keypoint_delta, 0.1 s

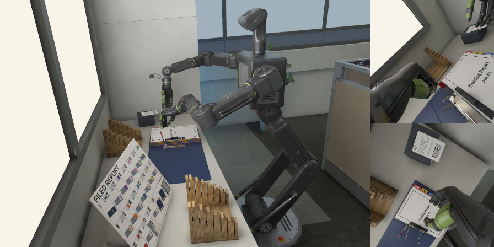R -182 591 1774, -8 60 -80, -3 80 60, 42, tips 15 18 124, 21 75 125, 4 75 125, -12 76 121, -28 77 110. L -152 625 1515, -29 95 10, 89 31 -33, 0, tips 14 -42 124, 22 -52 126, 4 -50 125, -12 -51 122, -28 -53 109. Base. Camera 775, -3 38 92, 100 7 0

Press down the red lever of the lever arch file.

R500501502500502503500495497t500500500m500499500r500500500l500500500 L489507517508502491507504489t500498499i499502499m500500499l500500500
